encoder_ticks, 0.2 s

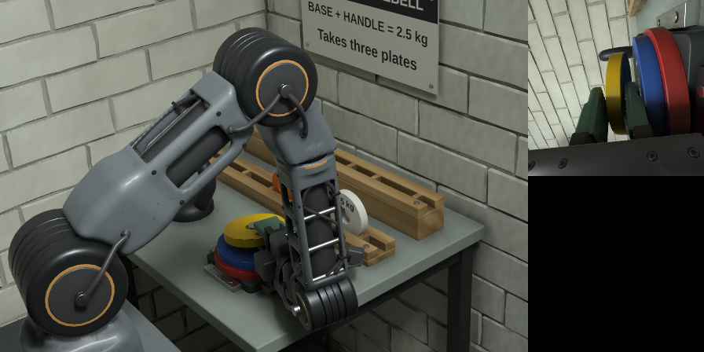R joints 9 50 126 93 91 94, 420 131 69, 21 98 2, 2 1 -100, 22. Torso joints 458. Base. Camera -206 -832 759, 48 75 -46, 81 -58 -8
2155,2619,3477,3106,3081,3112,22,458,0,0,2048

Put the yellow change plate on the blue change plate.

2193,2620,3478,3068,3086,3111,21,458,0,0,2048
